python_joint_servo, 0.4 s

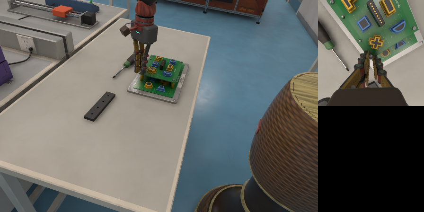R joints 1 34 28 78 0 40 110, 678 -8 74, 0 0 -100, -93 36 0, 8. Torso joints 261. Camera 335 660 531, 27 -71 -65, -90 -43 11
arm.servo_j([0.014, 0.601, 0.484, 1.354, 0.005, 0.697, 1.919])
arm.gripper.move(0.008)
torso.move(0.261)

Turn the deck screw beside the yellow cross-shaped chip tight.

arm.servo_j([0.013, 0.604, 0.484, 1.351, 0.007, 0.696, 1.918])
arm.gripper.move(0.013)
